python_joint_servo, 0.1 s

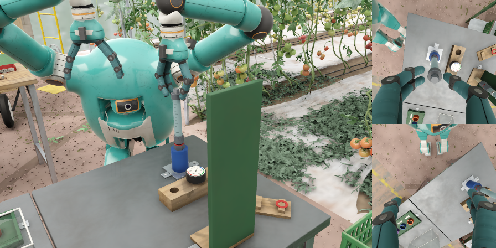R joints 158 51 -75 97 131 -103 -2, 372 -16 291, 0 0 -100, 0 100 0, 126, tips 0 -75 146, 12 74 147, -12 74 147. L joints 157 82 -90 108 -55 103 107, 425 213 246, 0 0 -100, 70 71 0, 36, tips 0 27 146, 12 -26 147, -12 -26 147. Torso joints 322. Base. Camera 1272 258 542, -91 -2 -42, -1 100 -4
right.servo_j([2.754, 0.885, -1.300, 1.696, 2.284, -1.799, -0.039])
right.gripper.move(0.126)
right.move_thumb(0.000, -0.075, 0.146)
right.move_index(0.012, 0.074, 0.147)
right.move_middle(-0.012, 0.074, 0.147)
left.servo_j([2.745, 1.431, -1.566, 1.890, -0.952, 1.802, 1.868])
left.gripper.move(0.036)
left.move_thumb(0.000, 0.027, 0.146)
left.move_index(0.012, -0.026, 0.147)
left.move_middle(-0.012, -0.026, 0.147)
torso.move(0.322)
base.move(0.000, 0.000, 0.000)

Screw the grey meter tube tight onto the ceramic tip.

left.servo_j([2.742, 1.432, -1.567, 1.891, -0.954, 1.801, 1.861])
left.gripper.move(0.029)
left.move_thumb(0.000, 0.022, 0.146)
left.move_index(0.012, -0.021, 0.147)
left.move_middle(-0.012, -0.021, 0.147)
